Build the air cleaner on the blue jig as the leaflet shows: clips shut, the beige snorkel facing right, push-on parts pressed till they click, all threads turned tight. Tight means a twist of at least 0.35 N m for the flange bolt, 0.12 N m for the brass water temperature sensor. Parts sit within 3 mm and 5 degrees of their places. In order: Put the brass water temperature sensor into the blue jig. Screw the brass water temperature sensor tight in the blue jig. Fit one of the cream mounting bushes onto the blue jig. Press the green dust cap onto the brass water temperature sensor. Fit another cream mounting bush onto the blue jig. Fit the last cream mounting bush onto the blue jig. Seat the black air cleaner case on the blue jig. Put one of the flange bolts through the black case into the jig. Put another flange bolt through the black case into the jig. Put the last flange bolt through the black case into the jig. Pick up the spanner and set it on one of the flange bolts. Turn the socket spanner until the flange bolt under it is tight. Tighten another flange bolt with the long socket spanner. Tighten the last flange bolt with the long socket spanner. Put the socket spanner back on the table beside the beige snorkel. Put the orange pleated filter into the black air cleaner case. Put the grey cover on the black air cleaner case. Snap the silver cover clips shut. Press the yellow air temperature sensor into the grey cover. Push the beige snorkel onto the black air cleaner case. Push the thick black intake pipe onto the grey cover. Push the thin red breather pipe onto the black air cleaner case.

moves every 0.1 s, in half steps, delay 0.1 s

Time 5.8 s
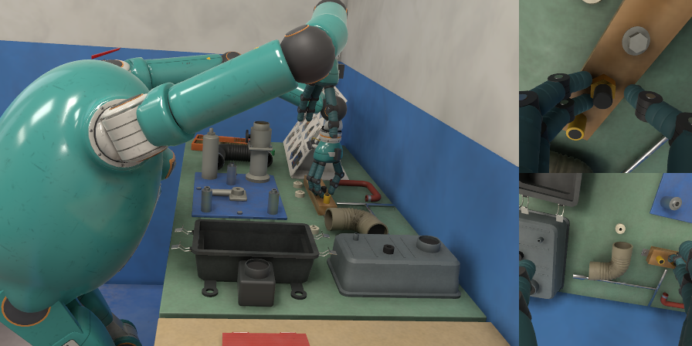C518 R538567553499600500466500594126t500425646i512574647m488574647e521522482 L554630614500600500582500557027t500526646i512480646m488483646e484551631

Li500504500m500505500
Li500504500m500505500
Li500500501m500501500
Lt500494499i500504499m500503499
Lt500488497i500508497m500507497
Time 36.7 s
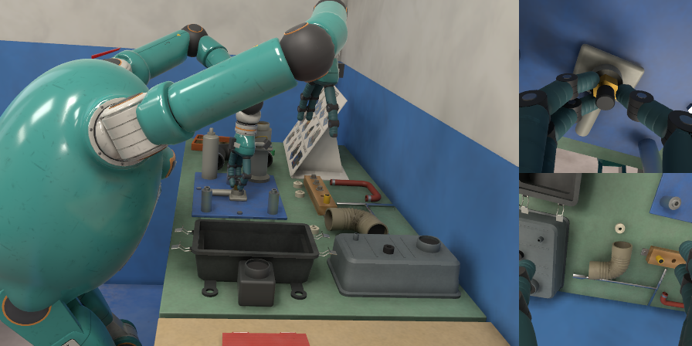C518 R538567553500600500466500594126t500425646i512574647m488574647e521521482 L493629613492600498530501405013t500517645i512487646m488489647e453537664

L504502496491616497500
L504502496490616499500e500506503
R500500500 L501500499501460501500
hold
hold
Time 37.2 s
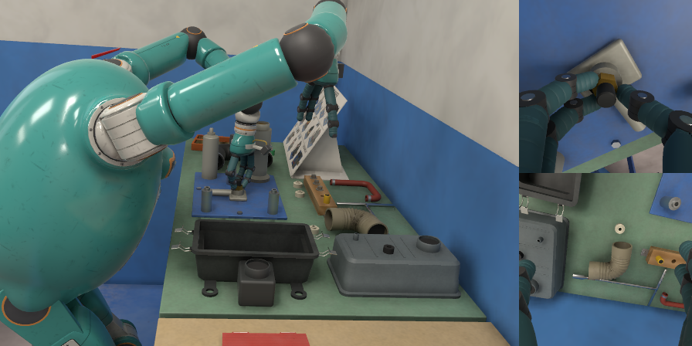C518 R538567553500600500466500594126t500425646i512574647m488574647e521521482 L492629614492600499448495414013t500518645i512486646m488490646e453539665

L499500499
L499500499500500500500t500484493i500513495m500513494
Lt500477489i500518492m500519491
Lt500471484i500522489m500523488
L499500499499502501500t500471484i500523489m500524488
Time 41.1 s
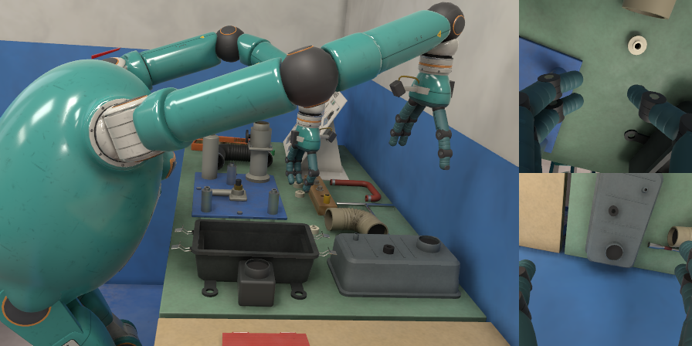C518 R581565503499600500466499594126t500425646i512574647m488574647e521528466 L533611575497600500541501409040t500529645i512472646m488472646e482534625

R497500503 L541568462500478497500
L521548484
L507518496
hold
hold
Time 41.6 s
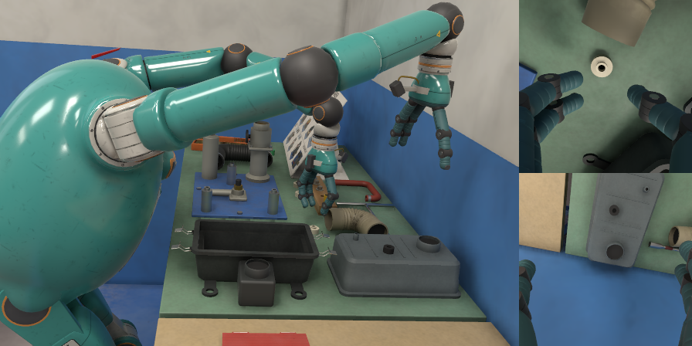C518 R581565503499600500465500594126t500425646i512574647m488574647e521528466 L543622566499600499556500417040t500529645i512472646m488472646e489543612

L500530506500498500500
L502558507
L500562506501498499500
L503546503
L500536500
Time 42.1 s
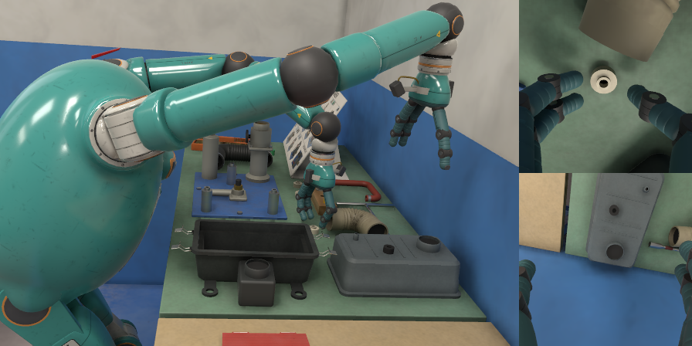C518 R582565503499600499465500594126t500425646i512574647m488574647e521528466 L543632567499600500557500418040t500529645i512472646m488472646e489548612

L500526500
L500514500
hold
hold
Lt500496500i500503500m500503500
Li500504500m500504500
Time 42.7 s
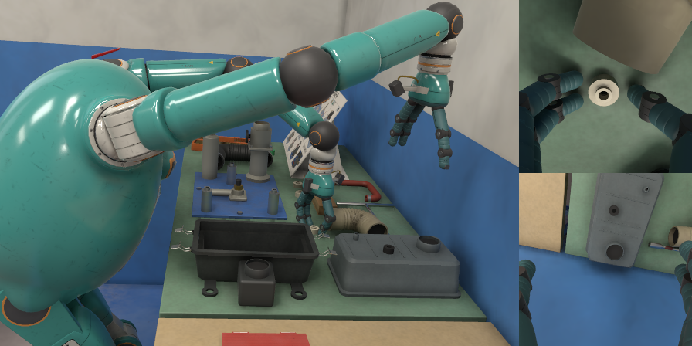C518 R581565503499600500465500594126t500425646i512574647m488574647e521528466 L543637567500600500557500418040t500529645i512472646m488472646e490552612

Lt500495500
Lt500496500i500504500m500504500
Lt500496500i500504500m500504500
Lt500496500
Lt500496500i500504500m500504500
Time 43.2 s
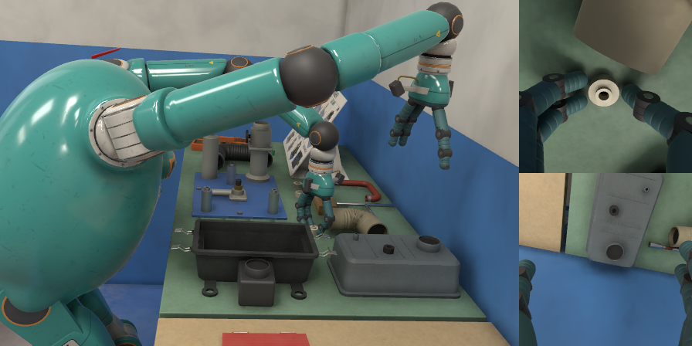C518 R581565503499600499465500594126t500425646i512574647m488574647e521528466 L543637567500600500557500418029t500523645i512477646m488476646e490552612

Lt500496500
Lt500496500i500504500m500504500
Lt500496500
Lt500501500i500504500m500499500
Lt500499499i500499500m500500501
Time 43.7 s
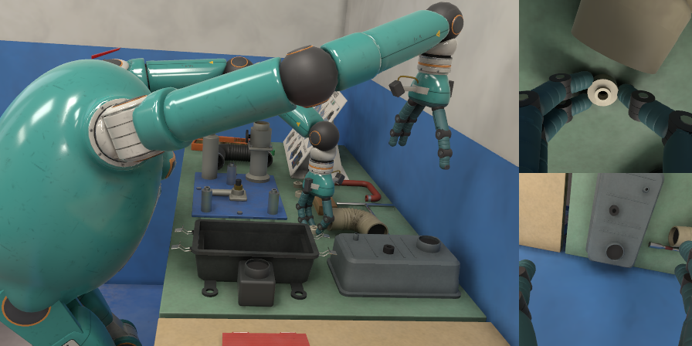C518 R581565503499600500465500594126t500425646i512574647m488574647e521528466 L543637567500600500557500418021t500519646i512481646m488480646e490552612

Lt500493498i500503499m500505499
Lt500487495i500507497m500509497
Lt500484494i500511496m500512496
Li500511496
Li500511497
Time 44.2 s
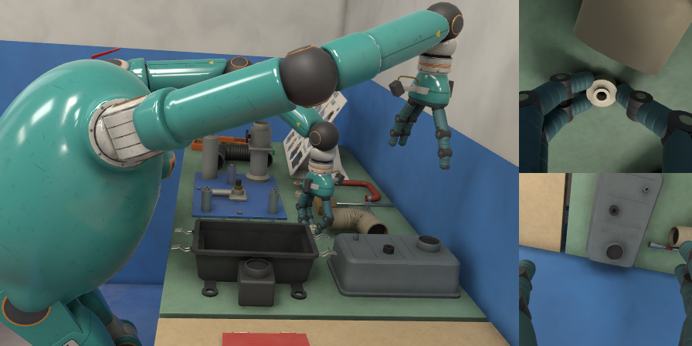C518 R581565503499600499465500594126t500425646i512574647m488574647e521528466 L543637567499600500557500418018t500516644i512482646m488481646e490552612

hold
hold
L493468504500512500500m500512496
L485436510500526500500e488452524
L475434521499542499500e483446539
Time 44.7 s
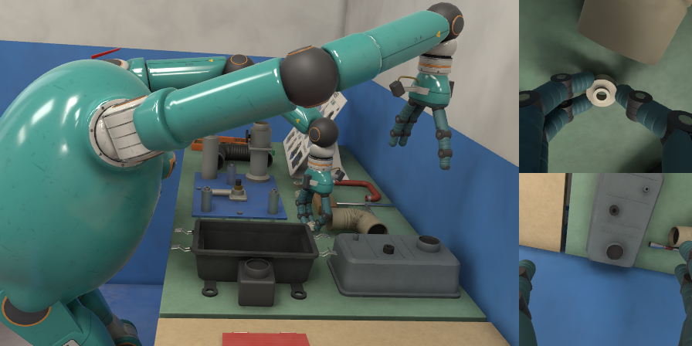C518 R582565503499600500465500594126t500425646i512574647m488574647e521528466 L542633568500600500552500415017t500516644i512482646m488481646e490550613

L464454529500558500500
L461464535500566500500
L463462534500568500500
L461462532500568500500
L459464532501568501500
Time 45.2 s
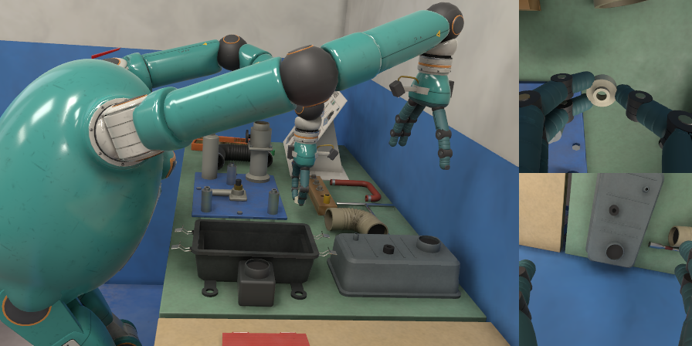C518 R582565503499600500465500594126t500425646i512574647m488574647e521528466 L533620576500600500498500400017t500516644i512482646m488481646e484539626

L460464534501568501500
L460462534500568500500
L460462534500568500500e469480545
L461466532501568501500e467478538
L467482529501560501500
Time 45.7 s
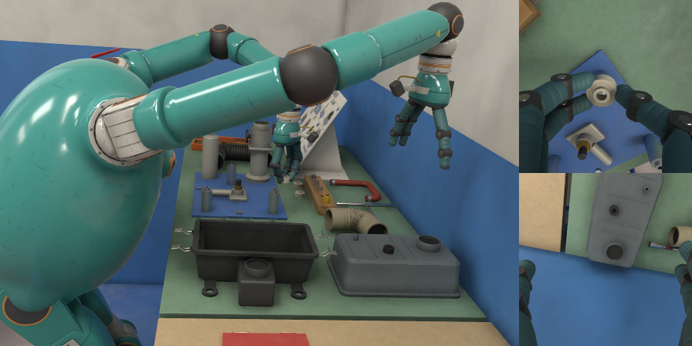C518 R581565503499600500465500594126t500425646i512574647m488574647e521528466 L522610585500600500438500421017t500516644i512482646m488481646e476534639

L471502525500548503500
L486502515500528500500
L496502504500510500500
hold
hold
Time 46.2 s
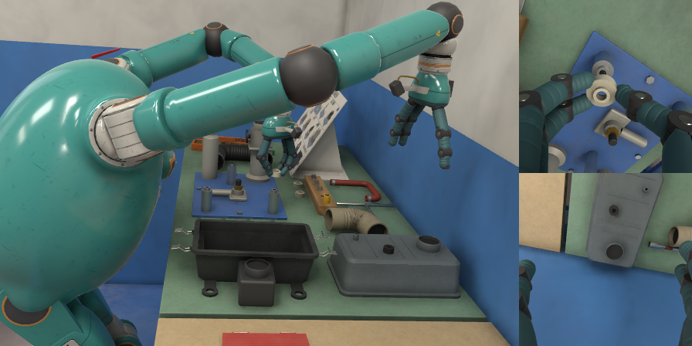C518 R581565503499600500465500594126t500425646i512574647m488574647e521528466 L517609589500600500418500443017t500516644i512482646m488481646e471533646

L499526501501498499500
L499548501t500487495i500512496
L500548500
L501532501501500499500
L500518500
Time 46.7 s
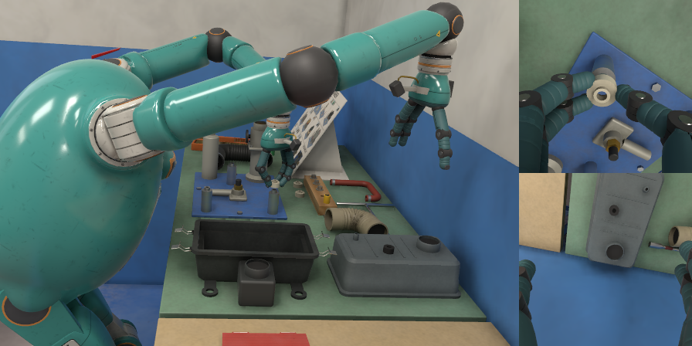C518 R581565503499600499465500594126t500425646i512574647m488574647e521528466 L517617589500600500418501443017t500516645i512483646m488482646e473537646

hold
hold
hold
L500502500
L500506500
L499510501
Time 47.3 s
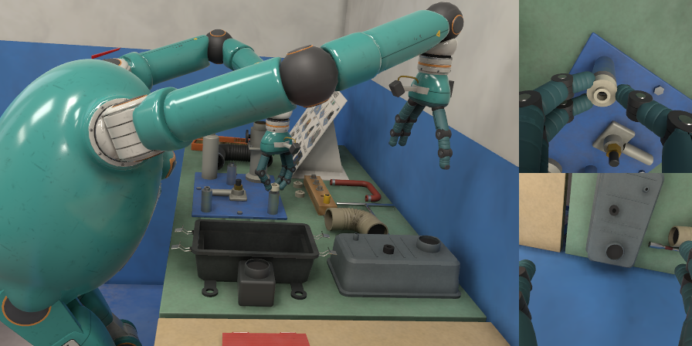C518 R581565503499600500465500594126t500425646i512574647m488574647e521528466 L517619589501600501418501443017t500516645i512483646m488482646e473538646

L499512501
L499512501
L500512500
L499512501
L499516501
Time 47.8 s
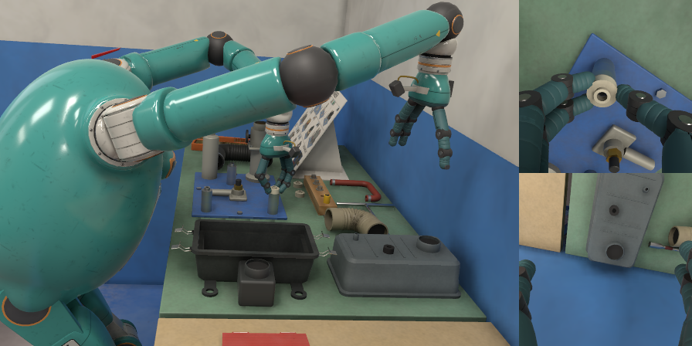C518 R581565503499600500465500594126t500425646i512574647m488574647e521528466 L517621589501600501418501443017t500516645i512483646m488482646e474539646

L500500500500500500500
hold
hold
hold
hold
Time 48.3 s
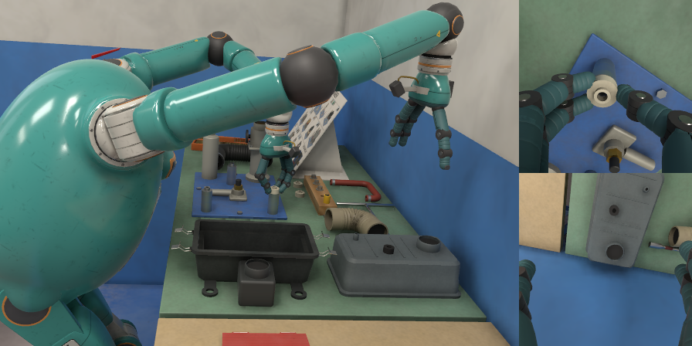C518 R581565503499600499465500594126t500425646i512574647m488574647e521528466 L517621589502600501418502443017t500517645i512483646m488482645e474540646

hold
Lt500489496i500509497m500509498
L499502501t500495498i500504499m500504499
Lt500501500i500499500m500499500
Lt500502500i500498500m500498500
Lt500503500i500497500m500497500
Lt500504500i500497500m500496500
L500500500t500506500i500495500m500494500
Lt500505500i500495500m500497500
Li500497500
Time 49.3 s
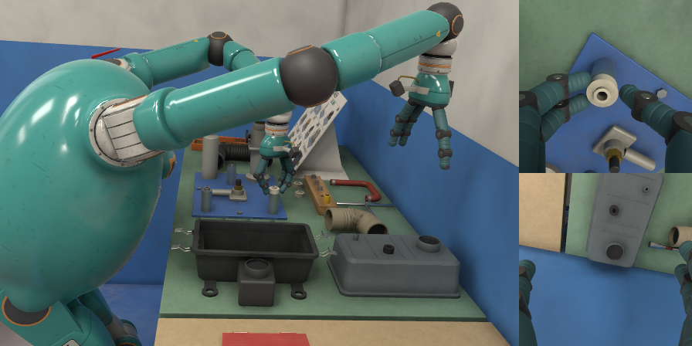C518 R581565503499600500465500594126t500425646i512574647m488574647e521528466 L517621589501600501418502443027t500522645i512478646m488477646e474540646

Lt500502500
hold
hold
L496462510m500499500
L491426521
L477420545
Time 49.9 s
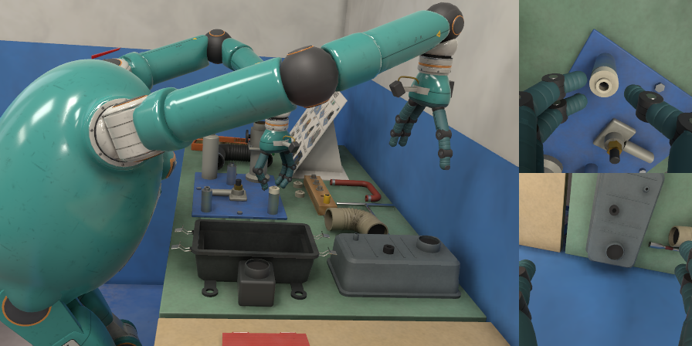C518 R582565503499600500465500594126t500425646i512574647m488574647e521528466 L516616591502600501418502443034t500526645i512475646m488475646e472538647

L465426566
L461430576e428468553
L463430578e425470548
L464432576e426478543
L461430576e425482539
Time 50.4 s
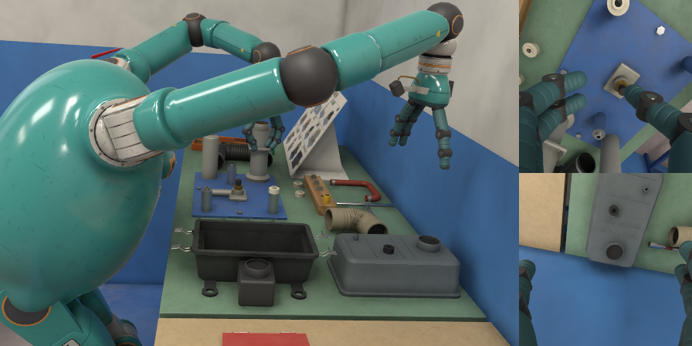C518 R581565503499600500465500594126t500425646i512574647m488574647e521528466 L507596609502600500418502443034t500526645i512475646m488475646e455529659

L461430576e426486535
L463430575e430488528
L463432578e431490523
L463432578
L463430575
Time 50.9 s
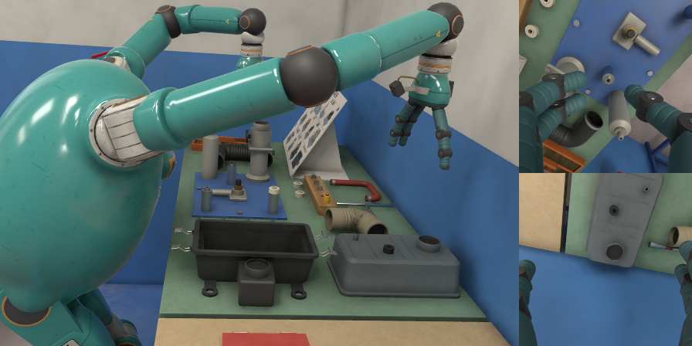C518 R581565503499600500465500594126t500425646i512574647m488574647e521528466 L497577630502600500418502443034t500526645i512475646m488475646e435525669

L465434572
L479460543
hold
hold
L503502500
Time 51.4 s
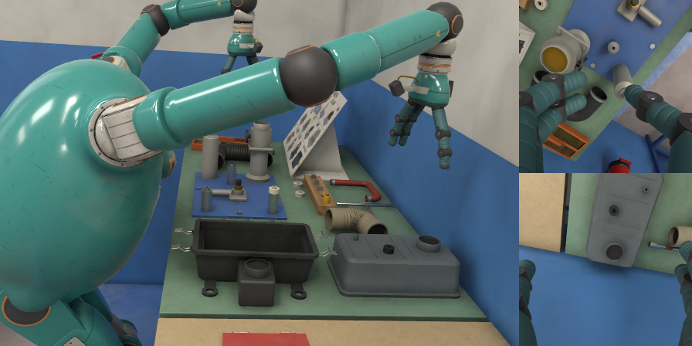C518 R581565503499600500465500594126t500425646i512574647m488574647e521528466 L491565642501600500418501443034t500526645i512475646m488475646e424525671

hold
B501503500
B502507500
B503512500
B505517500
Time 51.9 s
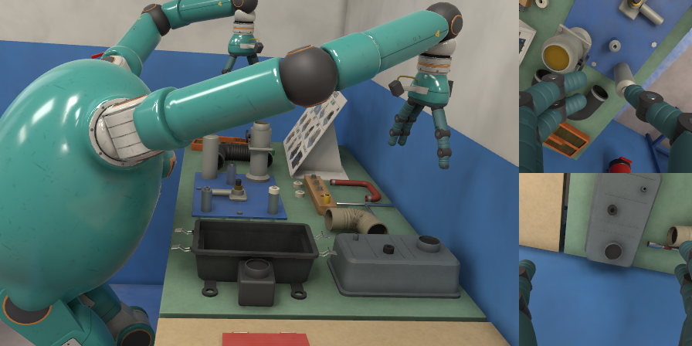C518 R581565505499600500465500594126t500425646i512574647m488574647e521528468 L491565643501600501418501443034t500526645i512475646m488475646e424525673

B506522500
B507526500
B508529500
L499500501 B509532500
B510534500
